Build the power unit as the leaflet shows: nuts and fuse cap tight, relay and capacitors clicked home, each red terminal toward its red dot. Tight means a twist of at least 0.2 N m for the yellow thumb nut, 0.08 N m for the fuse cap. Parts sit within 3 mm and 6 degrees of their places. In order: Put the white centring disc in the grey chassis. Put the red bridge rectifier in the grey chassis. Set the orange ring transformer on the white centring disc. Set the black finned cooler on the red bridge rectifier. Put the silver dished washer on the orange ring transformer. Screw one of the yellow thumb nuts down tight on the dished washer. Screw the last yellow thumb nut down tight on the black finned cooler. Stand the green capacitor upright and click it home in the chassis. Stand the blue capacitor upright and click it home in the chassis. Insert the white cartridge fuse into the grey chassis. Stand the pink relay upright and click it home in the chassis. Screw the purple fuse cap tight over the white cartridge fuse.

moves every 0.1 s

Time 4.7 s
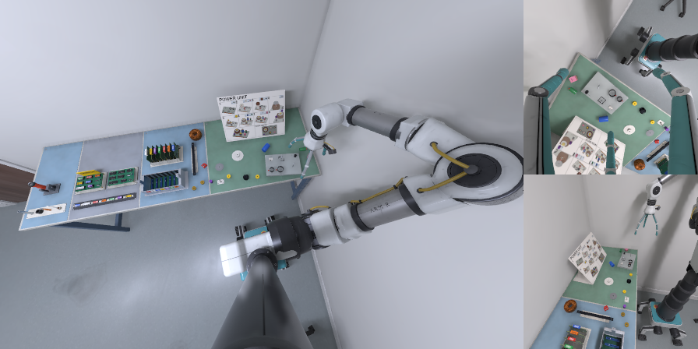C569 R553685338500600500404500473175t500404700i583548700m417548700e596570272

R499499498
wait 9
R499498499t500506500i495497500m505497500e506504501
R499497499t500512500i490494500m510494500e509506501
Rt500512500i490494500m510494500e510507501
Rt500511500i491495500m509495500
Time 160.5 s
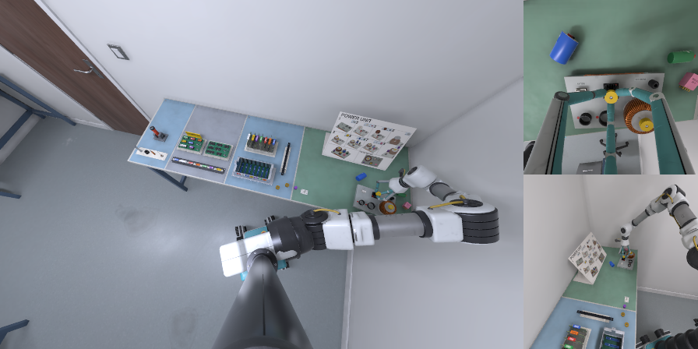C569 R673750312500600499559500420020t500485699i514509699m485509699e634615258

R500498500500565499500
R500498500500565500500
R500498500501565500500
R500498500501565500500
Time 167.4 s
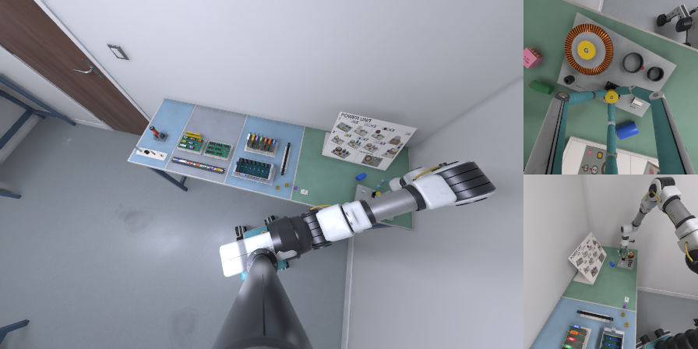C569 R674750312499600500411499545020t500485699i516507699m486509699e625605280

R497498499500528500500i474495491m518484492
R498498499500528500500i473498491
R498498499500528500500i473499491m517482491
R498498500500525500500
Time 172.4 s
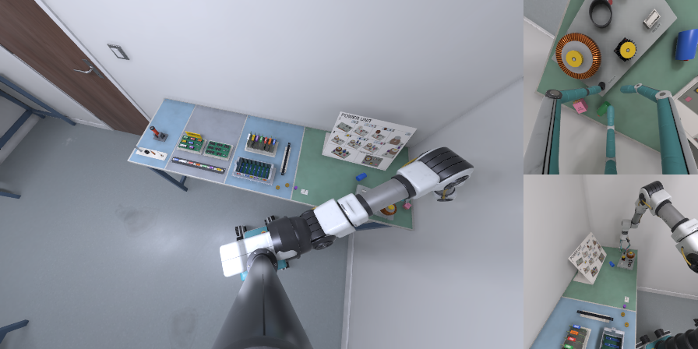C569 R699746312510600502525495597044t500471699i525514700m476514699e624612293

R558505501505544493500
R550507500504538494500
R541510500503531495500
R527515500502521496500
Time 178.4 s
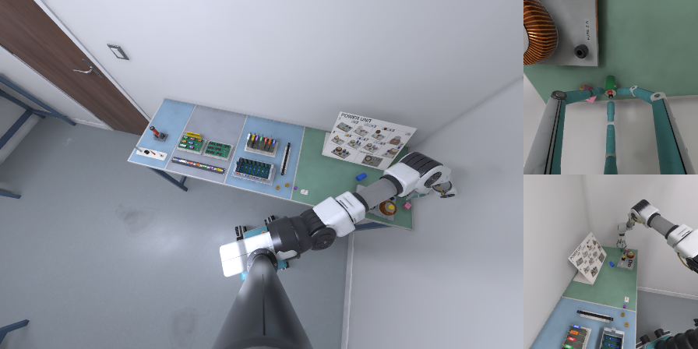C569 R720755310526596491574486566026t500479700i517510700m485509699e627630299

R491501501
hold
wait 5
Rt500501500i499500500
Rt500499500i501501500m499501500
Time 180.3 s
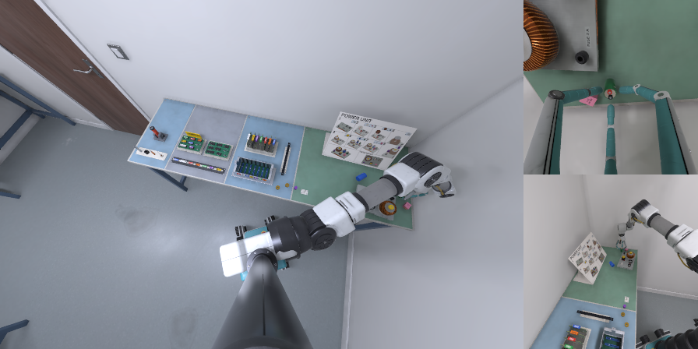C569 R719756310522597493574489566038t500475700i522513700m478513699e628631298

R496502498507501521500
R495500498506501517500t500505500i495497500m504497500
R496498496
R495496496502500504500t500505500i495497500m504498500
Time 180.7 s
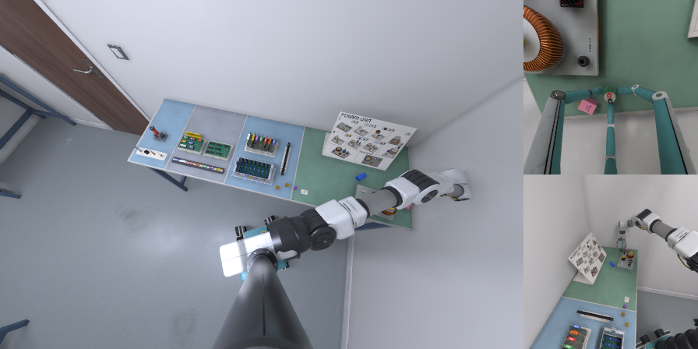C569 R717757311501600499576500565030t500479700i518511700m481511699e633645289

Rt500505500i495497500m504498500
Rt500505500i495497500m504498500
R494497499500500500500t500501500i499499500m504498500
Rm504498500
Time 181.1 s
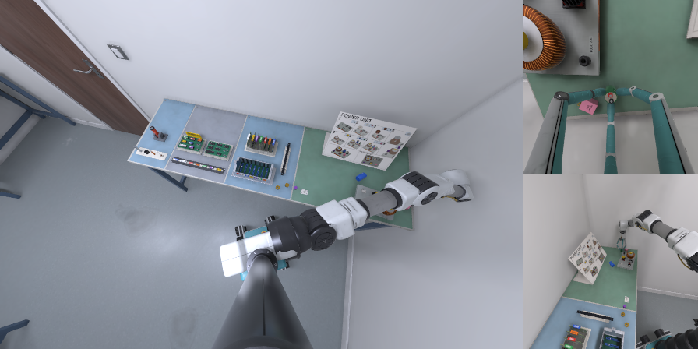C569 R717757311500600500576500565023t500482700i515510700m485508699e634645288

R494498498m504497500
Rt500503499i497498498m501499499
Rt500513496i484491494m512493495
Rt500523491i472484487m525486488
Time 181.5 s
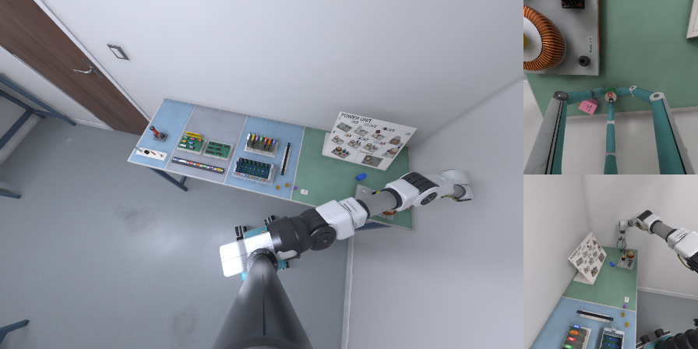C569 R717757311500600499576500564021t500483699i515509699m487507699e634646288

Rt500528489i465479483m533481483
Rt500519493i475483489m524486489
Rt500517494i476483489
hold
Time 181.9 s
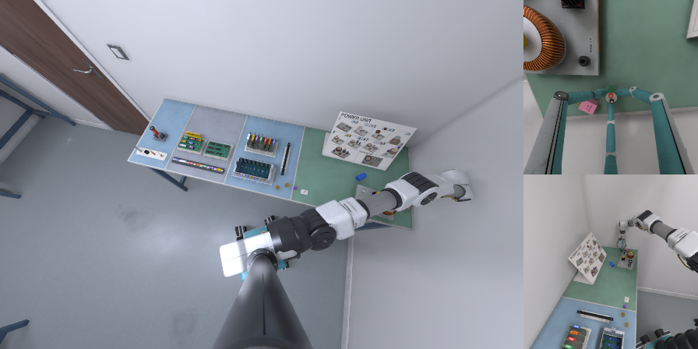C569 R717757311500600499576500564019t500484698i514510699m488507699e634646288

Rt500518494
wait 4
R493496497
R492496497
hold
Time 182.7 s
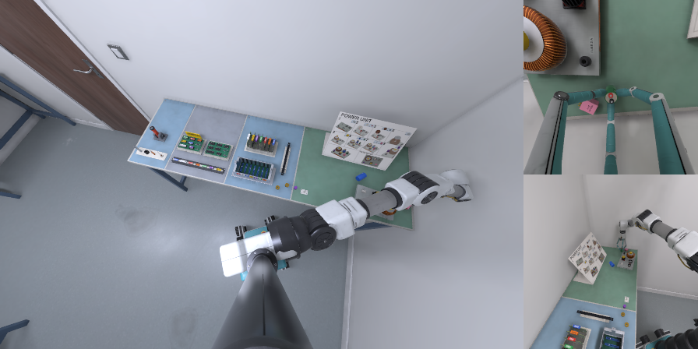C569 R716757311500600499577500564019t500484698i514510699m488507699e634645289

hold
hold
hold
R494487498i476482489m524487489
R491476498
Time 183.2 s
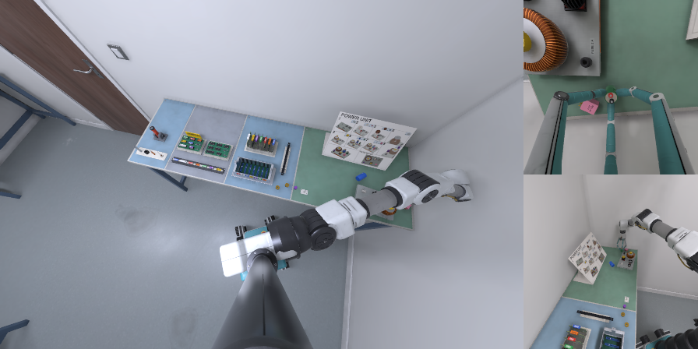C569 R716755311500600499577500564019t500484698i514509699m488507699e633644289

R482465498501501500500
R471462496
R458468492500503499500
R448477489500504499500
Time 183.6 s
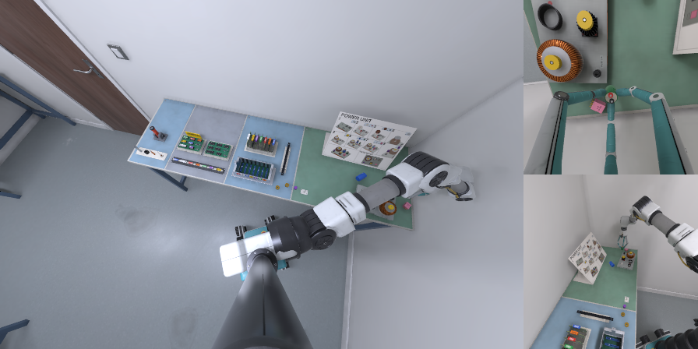C569 R706744309501600500578499563019t500484698i514509699m488508699e626626298

R439485488500505499500e472451518
R435489487500505500500
R433490487500505500500
R433490487500505500500
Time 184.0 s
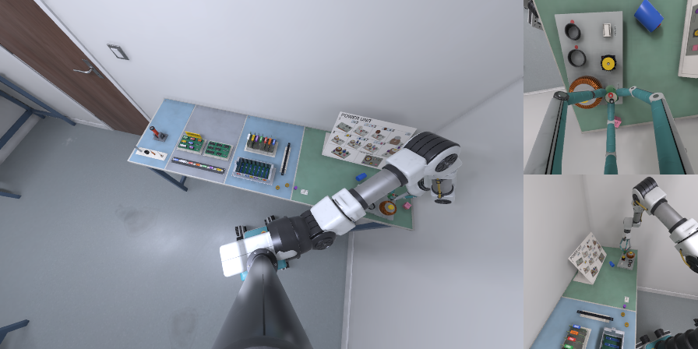C569 R685741306502600501581498558019t500484698i514509699m488508699e615606302

R433489487500505500500
R434489487500505500500
R437491488500505500500
R442494489500504500500
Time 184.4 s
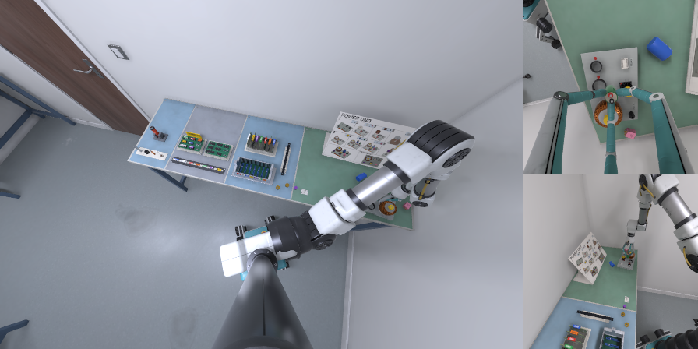C569 R663737302503600501585497553019t500484698i514509699m488508699e606591300

R451504491500503500500
R461514493500503500500
R475523495
R487525497
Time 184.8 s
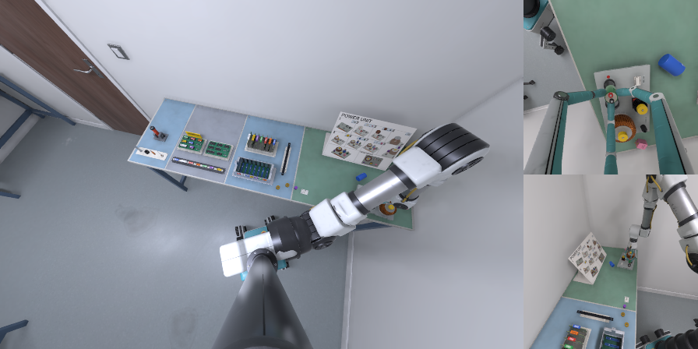C569 R652742300503600501586497550019t500484698i514509699m488508699e606586294

R495518498
hold
hold
hold
hold
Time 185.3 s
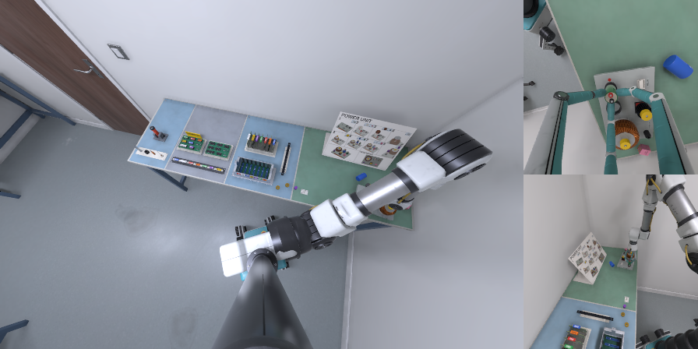C569 R651746300503600501586497550019t500484698i514509699m488508699e609589292

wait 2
R500499499
R501500499
R502500499
hold
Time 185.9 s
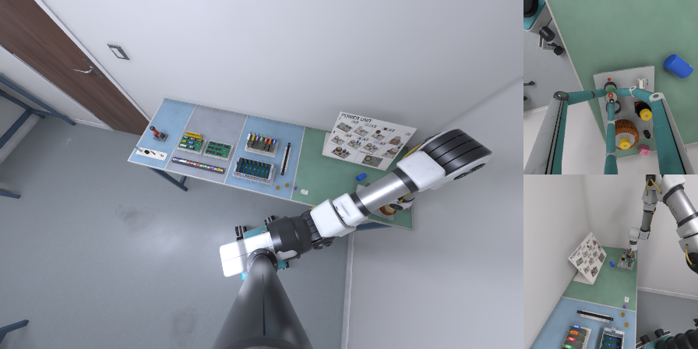C569 R651746300503600501586497550019t500484698i514509699m488508699e609589292

hold
hold
hold
R499500498501501500500
R498503498501502501500
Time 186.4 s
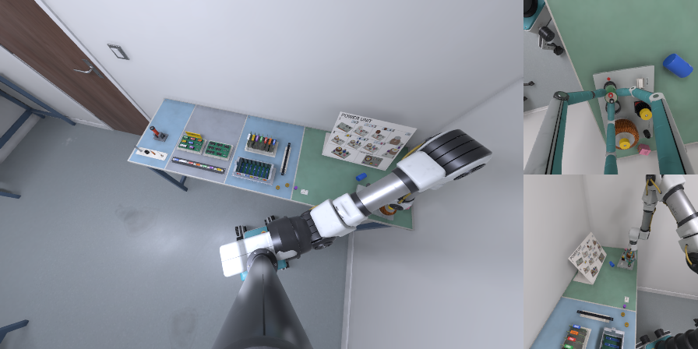C569 R651746300503600501586497550019t500484698i514509699m488508699e610589292

R498505498501503501500
R499506498
R499506499
R499506499
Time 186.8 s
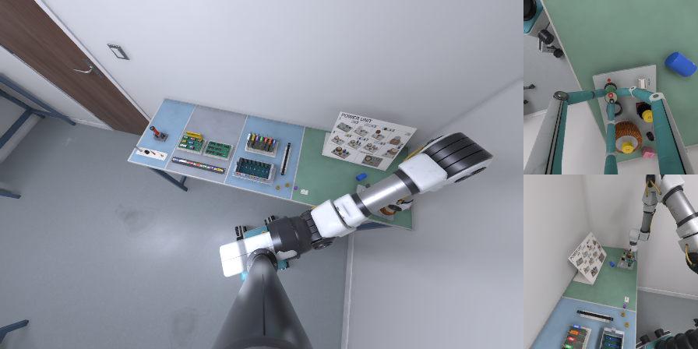C569 R651749300502600501588498548019t500484698i514509699m488508698e612591291

R499506499
R499507499t500519494i473482488m526485488
R499508499t500522492i470480485m529484485
R499508499t500525491i466478483m533482483
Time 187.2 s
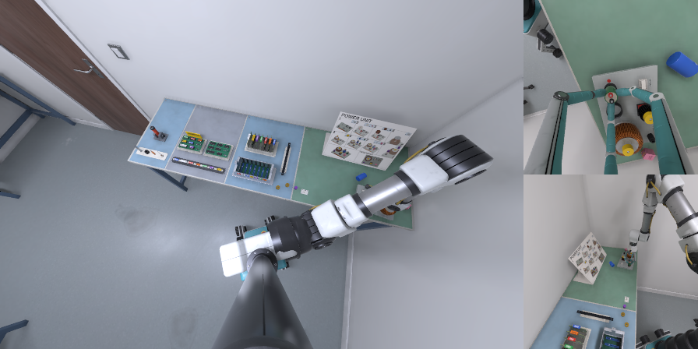C569 R652750300502600502588497548018t500484698i514509699m489507698e614592290

R499509499
R499511499m532482484
R499512499m531482484
R499512499
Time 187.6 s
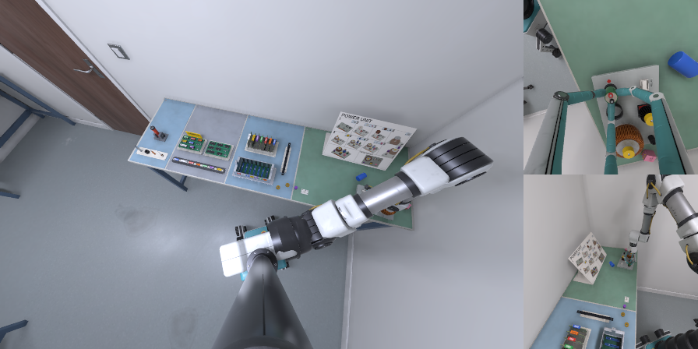C569 R652752301502600502588497548018t500484698i515509699m489507698e616593290

R498513499t500527490i465480483m531481485
R499515499
R499516499
R500500500
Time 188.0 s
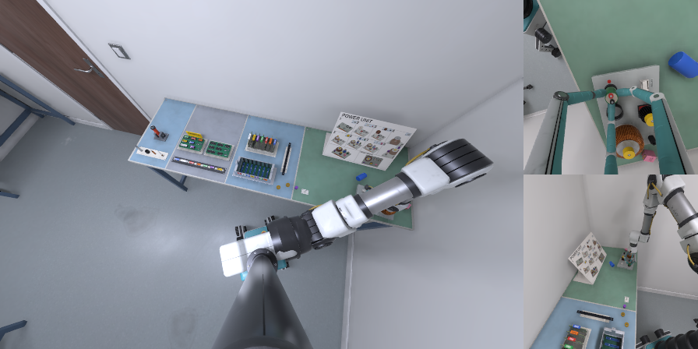C569 R654752301503600502588497548018t500485698i514510699m489508698e618594290

R500500500
hold
hold
hold
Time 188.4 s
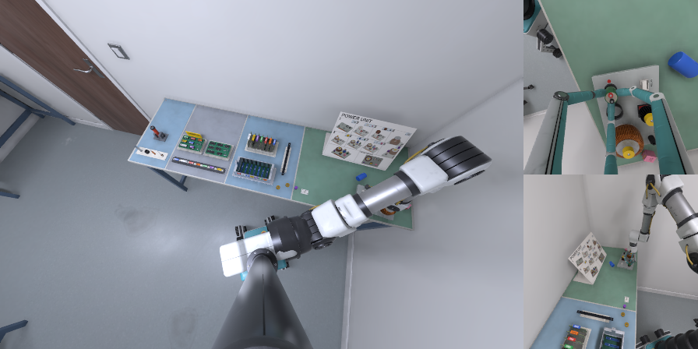C569 R652752300502600502588498548018t500484698i514509699m489507698e615594291

hold
R499500499t500516495i479487492m519488492
R499499499t500503499i496498499m504498499
Rt500499500i501500500m499500500
R498499499t500499500i501501500m499501500
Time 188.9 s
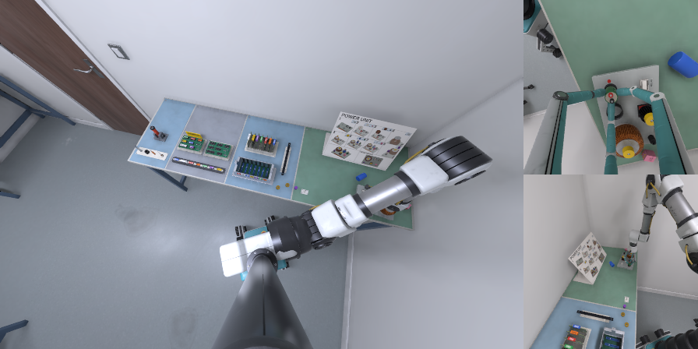C569 R652752300502600502588498548021t500483699i516510699m488508699e615593290

Rt500499500i501501500m499501500
Rt500498500i501501500m498501500
Rt500494500i504502500m494503500
Rm493503501
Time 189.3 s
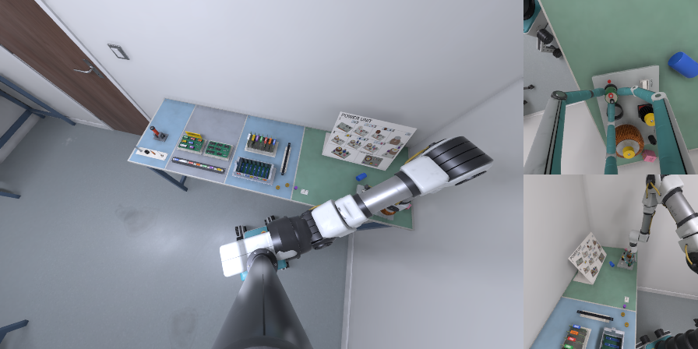C569 R651752300502600501588498548028t500480699i518512699m485510699e614593290

Rt500497501i503501500
R499497499t500499501
R499489500500499500500
R500480503500497500500
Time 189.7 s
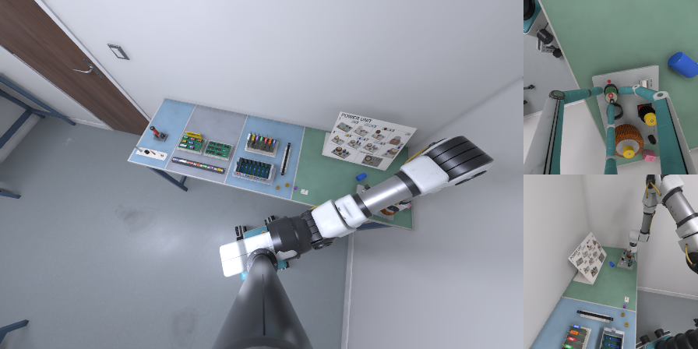C569 R651751300502600501588498548036t500476700i521513700m480512700e613592290

R503475513500491500500
R507477523500485500500t500497500i502501500m497501500
R512487535500478500500t500492500i507504500m493504500
R515498543499473500500t500491500i508504500m492505500
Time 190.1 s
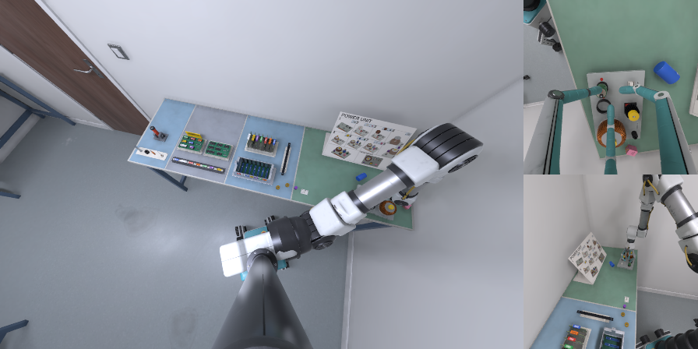C569 R654743307502600502579497561042t500472700i523514700m477514700e607589297

R517508549499468501500m494503500
R518512553499466501500
R519512555500464501500
R519512555500464500500
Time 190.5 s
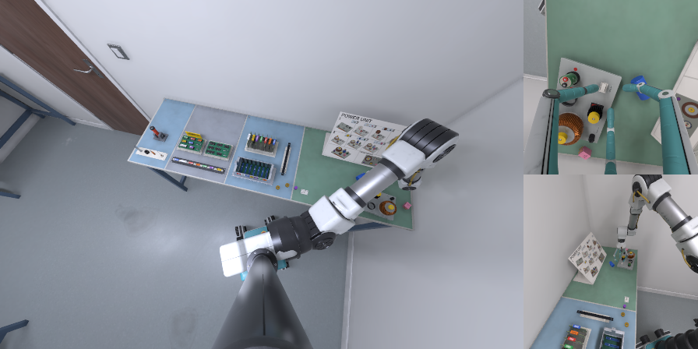C569 R660747325500600500550500587055t500466700i529517700m471517700e608599307

R519511554500465500500
R517510550500467500500
R514508541500473500500
R510505530501480500500
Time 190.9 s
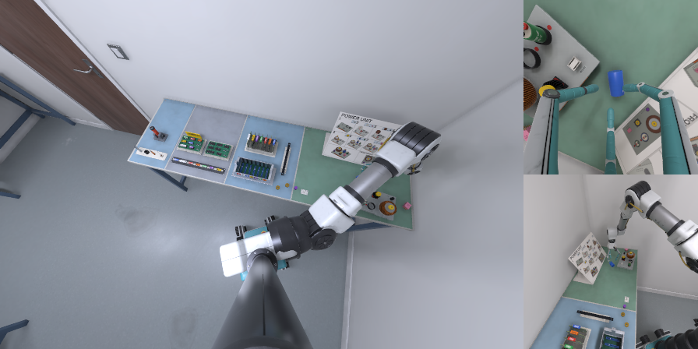C569 R666751342500600500512500599055t500466700i529517700m471517700e610610312

R505502516501489500500
hold
hold
hold
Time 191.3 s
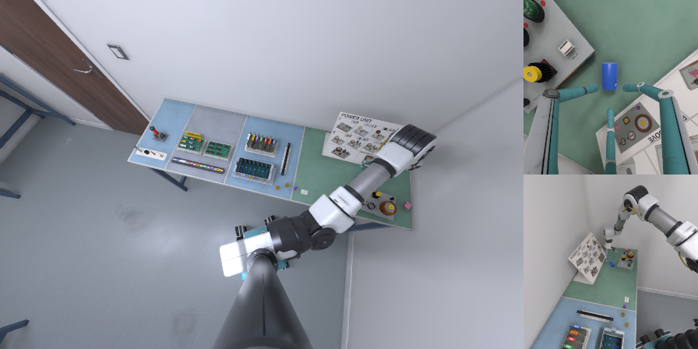C569 R668752347499600500503500600055t500466700i529517700m471517700e611613313

R500505497
R500511497500500499500
R500517497
R499518498
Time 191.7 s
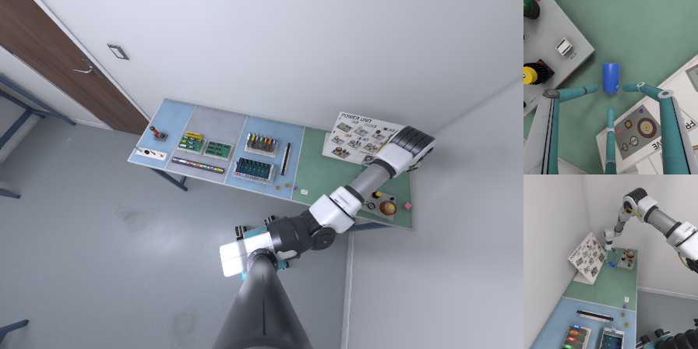C569 R668756346500600500503500600055t500466700i529517700m471517700e612615313

R499516498
R499512498
hold
hold
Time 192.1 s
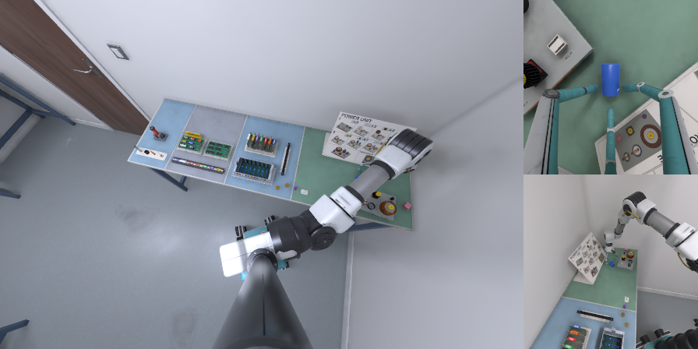C569 R668761346500600500503500600055t500466700i529517700m471517700e614619313

hold
Rt500503500i497498500m503499500
R499499498t500509500i493496500m508496500
Rt500502499i498499499m503499499
Rt500503499i496498499m504497499
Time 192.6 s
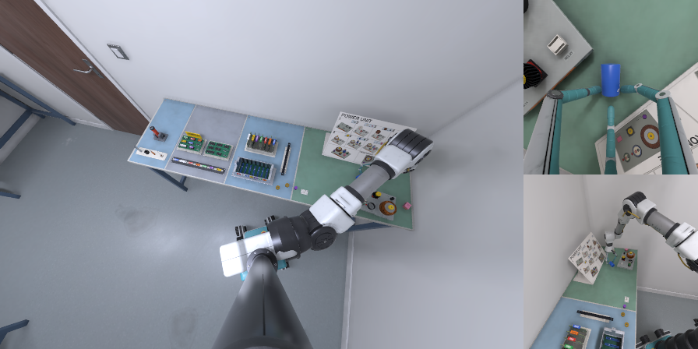C569 R668761346500600500503500600043t500473699i524514699m476514699e614619313

Rt500504500i497498500m503498500
Rt500504501
Rt500504501i501500501m503498501
Rt500501499i497498499m502499499
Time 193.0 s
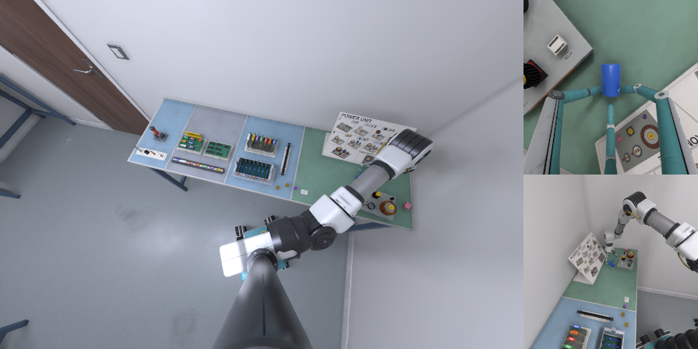C569 R668761346500600500503500600039t500474700i523514700m479512700e614619313

R499498499
R499494499t500503499i493496498m503498499
R499488498t500504500i495496499
R499480498
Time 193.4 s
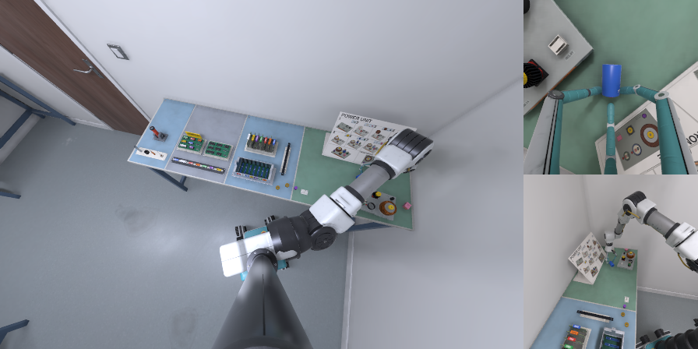C569 R668760346500600500503500600035t500475699i521514699m482510698e613618313

R498475499t500504499
R498473500i497495499
R498475499
R499482498
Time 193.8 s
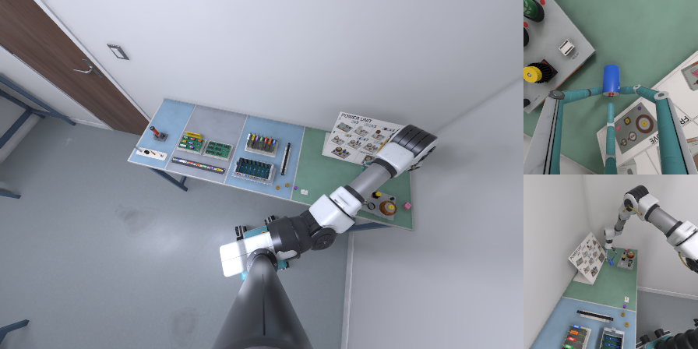C569 R668752346500600500503500600034t500475699i521514699m483510698e611612313

hold
hold
hold
R499498494503500494500
